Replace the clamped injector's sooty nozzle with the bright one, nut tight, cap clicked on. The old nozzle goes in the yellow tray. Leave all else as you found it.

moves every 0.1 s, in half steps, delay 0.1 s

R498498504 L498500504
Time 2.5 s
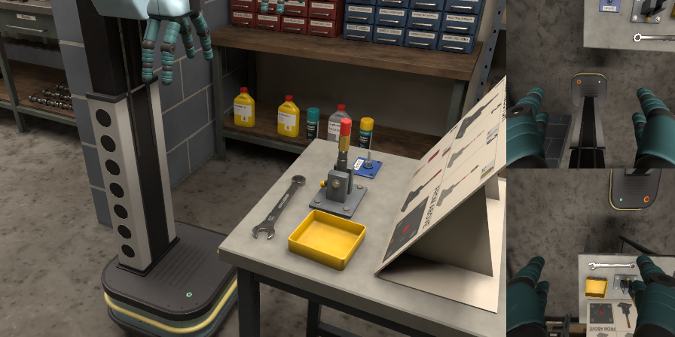C531 R472566445500600500540500592112t519434631i519566631m481566631r481434631e398529452 L518559534500600500460500408112t519566631i519434631m481434631r481566631e530516609

B501498500
B503492500
B507484500
B510476500
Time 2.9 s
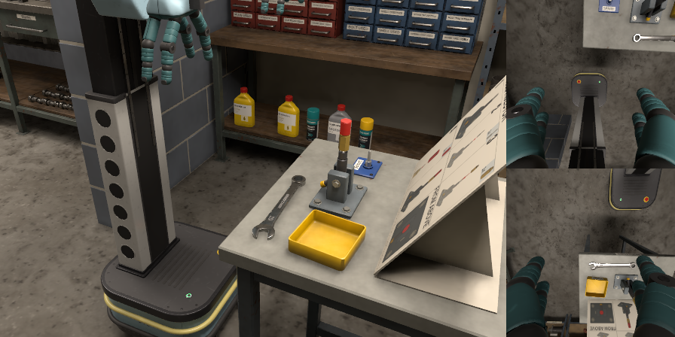C531 R472566443500600500540500592112t519434631i519566631m481566631r481434631e398529451 L518559533500600500460500408112t519566631i519434631m481434631r481566631e530516608

B514468499
B516460499
L497498497 B519454499
B521449500
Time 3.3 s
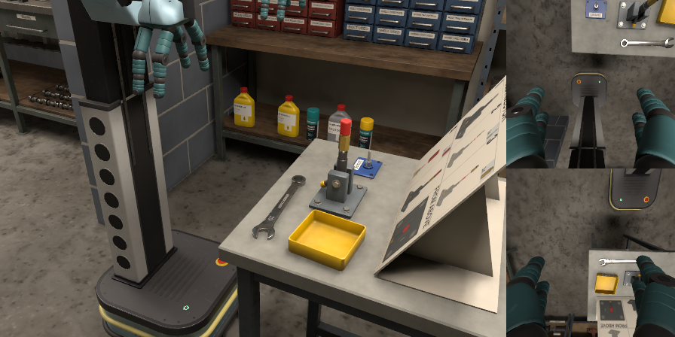C531 R472566428500600500540500591112t519434631i519566631m481566631r481434631e398529438 L518560517500600500460500408112t519566631i519434631m481434631r481566631e530517594

B524444500
B525440500
B526438499
B526437499
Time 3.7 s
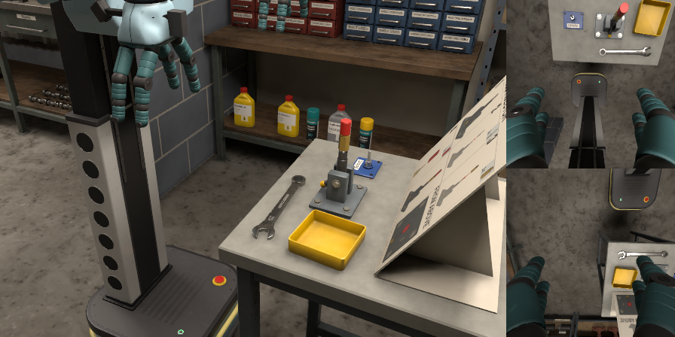C531 R471566402500600500540500591112t519434631i519566631m481566631r481434631e397529413 L518559492500600500460500408112t519566631i519434631m481434631r481566631e529516570

B526437499
B526438499
B525440499
B523444500
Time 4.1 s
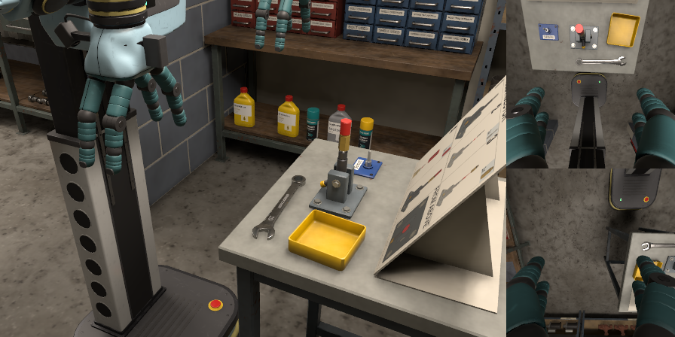C531 R470566374500600501541499591112t519434631i519566631m481566631r481434631e396529386 L517559463500600500460500409112t519566631i519434631m481434631r481566631e529516542

B521448500
B520454499
B517460499
B514467500
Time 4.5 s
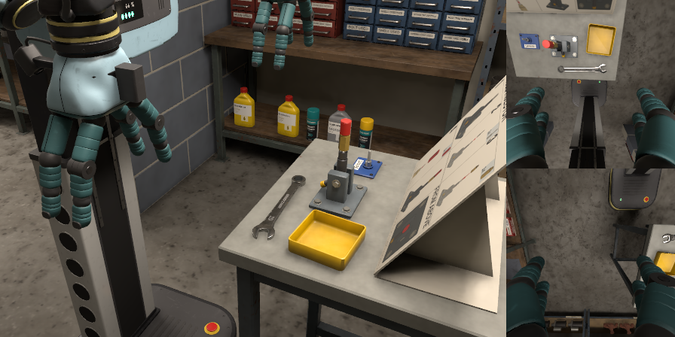C531 R469566351500600501541499591112t519434631i519566631m481566631r481434631e395529362 L516559441500600500459500409112t519566631i519434631m481434631r481566631e528516518

B511474500
B508482500
B504490500
hold
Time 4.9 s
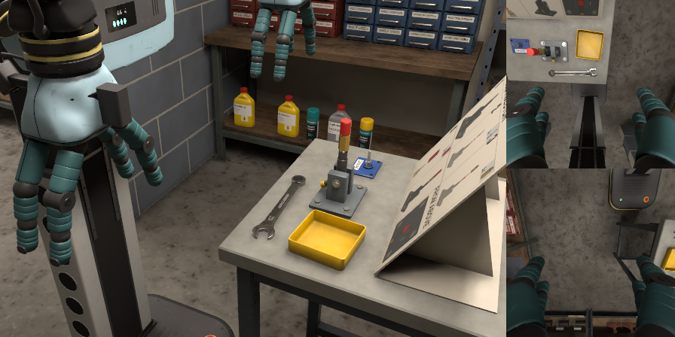C531 R469566341500600501541499591112t519434631i519566631m481566631r481434631e395529350 L516559430500600500459500409112t519566631i519434631m481434631r481566631e528516506

hold
hold
hold
hold
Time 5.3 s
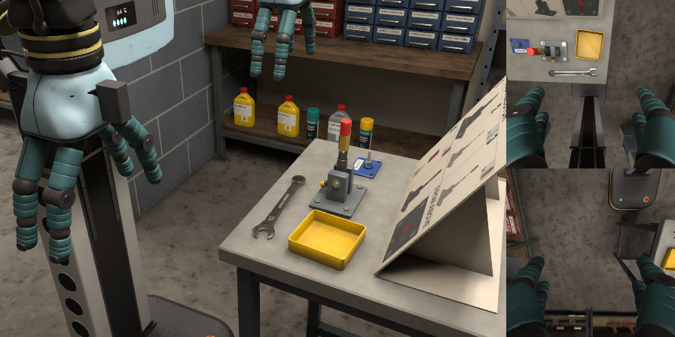C531 R469566341500600500541500591112t519434631i519566631m481566631r481434631e395529349 L516559431500600500459500409112t519566631i519434631m481434631r481566631e528516505

hold
hold
hold
hold
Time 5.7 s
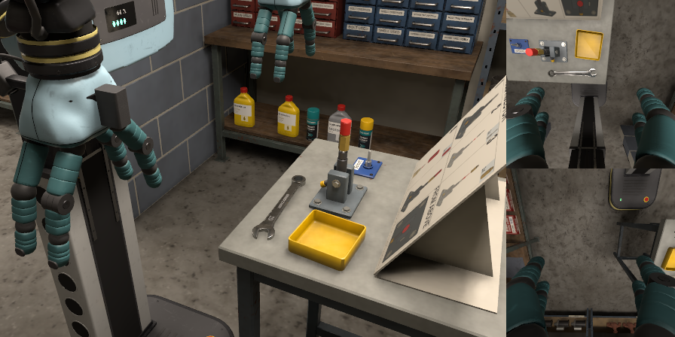C531 R469566341500600501541499591112t519434631i519566631m481566631r481434631e395529349 L516559430500600500459500409112t519566631i519434631m481434631r481566631e528516505

hold
hold
hold
hold
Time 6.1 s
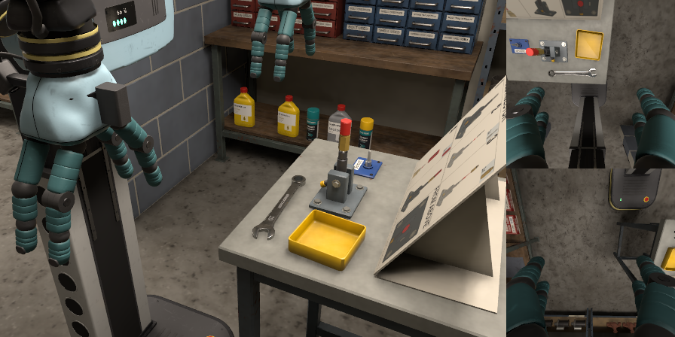C531 R469566341500600500541500591112t519434631i519566631m481566631r481434631e395529349 L516559430500600500459500409112t519566631i519434631m481434631r481566631e528516505

hold
R498498504
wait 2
Rt500501500i500499500m500499500r500501500 L500500504t500499500i500501500m500501500r500499500
Rt500512500i500488500m500488500r500512500 L509506515500498500500t500488500i500512500m500512500r500488500
L520516530498496499500
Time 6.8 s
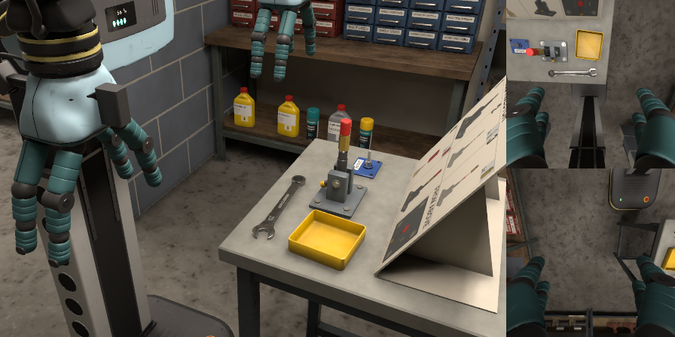C531 R469566341500600500541500591112t519435631i519565631m481565631r481435631e395529349 L516559430500600500459500409112t519565631i519435631m481435631r481565631e528516505

Rt500511500i500489500m500489500r500511500 L539530553498494499500t500489500i500511500m500511500r500489500
Rt500511499i500490499m500490499r500510499 L557544573498492499500t500489500i500511500m500511500r500489500
Rt500511498i500489500m500489500r500511500 L571554587500490500500t500489500i500511500m500511500r500489500
Rt500511493i500489495m500489495r500511495 L575558593502488501500t500489500i500511500m500511500r500489500
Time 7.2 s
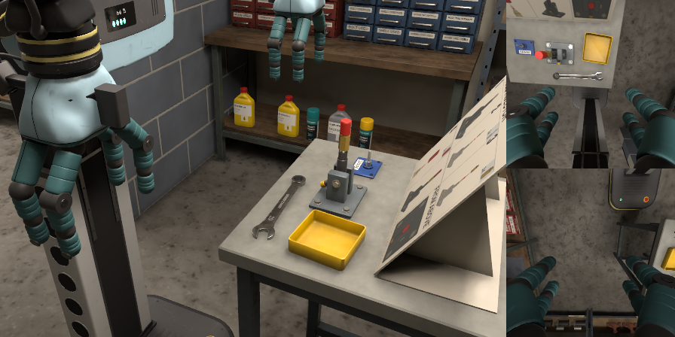C531 R469566341500600501541499591083t519451631i519551631m481551631r481449631e395529349 L523565439500600499463499407084t519549631i519449632m481449632r481551631e530519513

Rt500515484i500488488m500488488r500512488 L576558595502488501500t500489500i500511500m500511500r500489500
Rt500515483i500483482m500483482r500517482 L574558595502488501500t500489500i500511500m500511500r500489500
Rt500512486i500486484m500486484r500514484 L567562585500488500500t500489500i500511500m500511500r500489500
Rt500509491i500489488m500489488r500511488 L557566573501488498500t500488500i500511500m500511500r500489500
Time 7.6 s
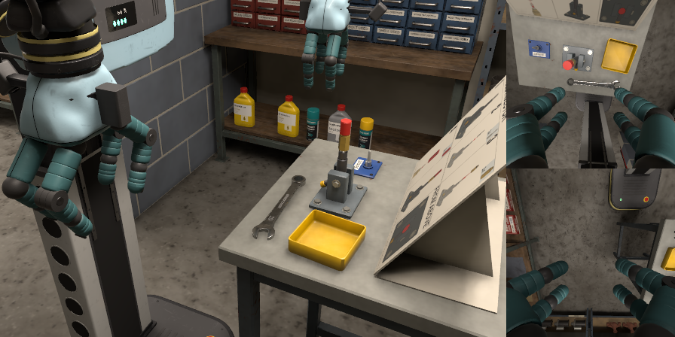C531 R469566341500600501541499591048t519470615i519533619m481533619r481467619e395529349 L536575454499600499469499405058t519536631i519462632m481462632r481538632e532525529

Rt500503497i500492492m500492492r500508492 L539570553501490498500t500493500i500512500m500512500r500488500
Rt500503498i500498497m500498497r500502497 L524566531501492498500t500494500i500505500m500505500r500495500
Rt500503499i500498498m500498498r500502498 L511552515501494498500t500496499i500506499m500506499r500494499
Rt500502499i500498499m500498499r500502499 L503538508t500495499i500506499m500506499r500494499
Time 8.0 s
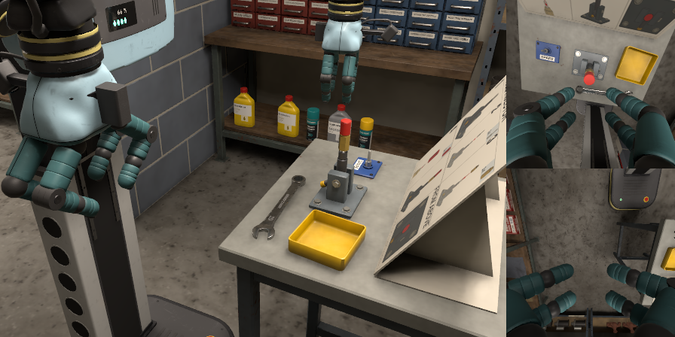C531 R469566341500600500541500591034t519475609i519525610m481525610r481475610e395529349 L543587462500600500475500403038t519526631i519472632m481472632r481528632e530530538

Rt500506497i500491495m500491495r500509495 L498520504t500490497i500516496m500516496r500484496
Rt500502499i500497498m500497498r500503498 Lt500497499i500505499m500505499r500495499
Rt500500501i500500501m500500501r500500501 L499502502t500502501i500498501m500498501r500502501
Ri500503502m500503502r500497502 L499500502t500505502
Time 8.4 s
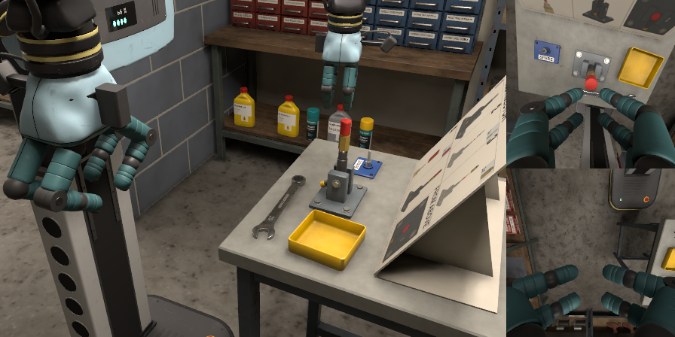C531 R469566341500600500541500591024t519480607i519520607m481520607r481480607e395529349 L543590463500600500476500403021t519519629i519482630m481482630r481518629e530532538

hold
Rt500499500 Li500498500m500498500
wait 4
R498498506 L498498506
hold
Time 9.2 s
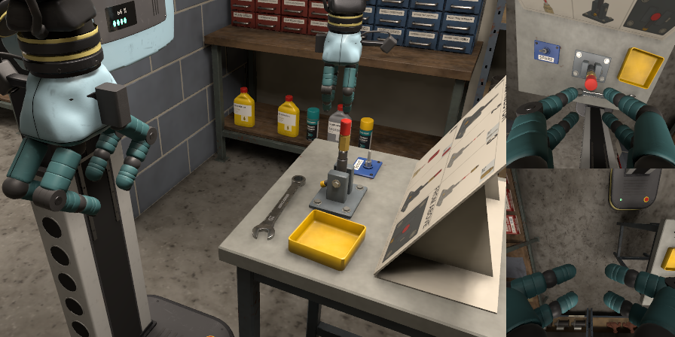C531 R469566341500600500541500591029t519478609i519523609m481523609r481477609e395529349 L543590463500600500476500403031t519523631i519476631m481476631r481524631e530532538

R498496506
hold
hold
hold
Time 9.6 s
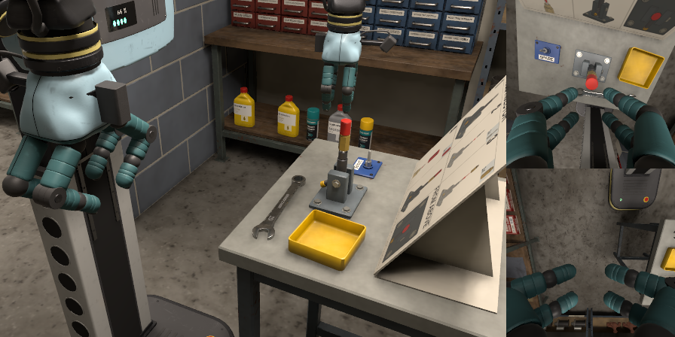C531 R469566341500600500541500591029t519478609i519523609m481523609r481477609e395529349 L543590463500600500476500403031t519523631i519476631m481476631r481524631e530532539

L499516502
L497532501
L497550503
L497556503
L498550504e500516494
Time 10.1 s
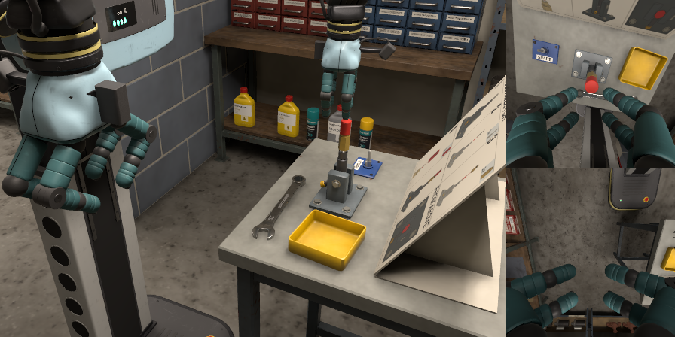C531 R469566341500600500541500591029t519478609i519523609m481523609r481477609e395529349 L543595463500600500476500403031t519523631i519476631m481476631r481524631e530534538

L497538501e500510494
Le501500498
R497500503 L497508503
L498502504
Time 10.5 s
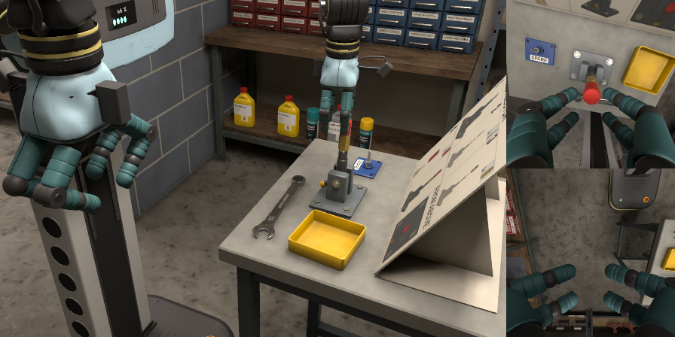C531 R469566341500600500541500591029t519478609i519523609m481523609r481477609e395529349 L543602463500600500476500403031t519523631i519476631m481476631r481524631e530536538

hold
hold
L499500502499498502500t500494500i500505500m500505500r500494500
L500500500
Lt500494500r500494500
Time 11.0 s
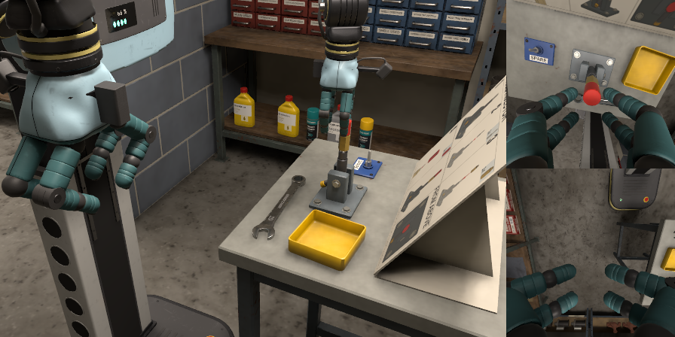C531 R469566341500600500541500591029t519478609i519523609m481523609r481477609e395529349 L543602463500600500476500403029t519522631i519477631m481477631r481523631e530536538

Lt500494500i500505500m500505500r500494500
Lt500499500i500505500m500505500r500494500
Lr500494499
Li500499500m500505500r500494500
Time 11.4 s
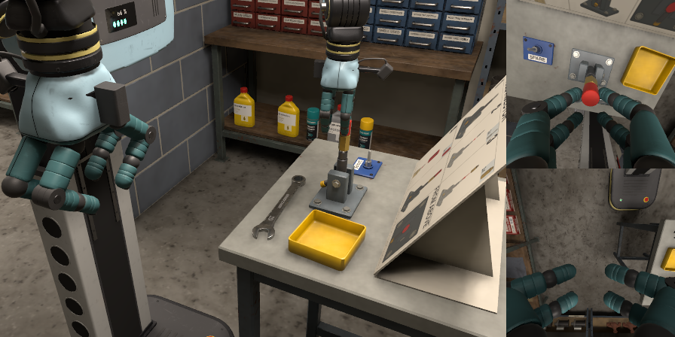C531 R469566341500600500541500591029t519478609i519523609m481523609r481477609e395529349 L543602462499600500477500403018t519517632i519482631m481483631r481515631e530536537

L498498504498500499500i500499500m500505500
L498498504493500501500
L500498504486500503500t500494498i500507498m500505498r500494498
L500496506481500505500t500484494i500522491m500518491r500480490
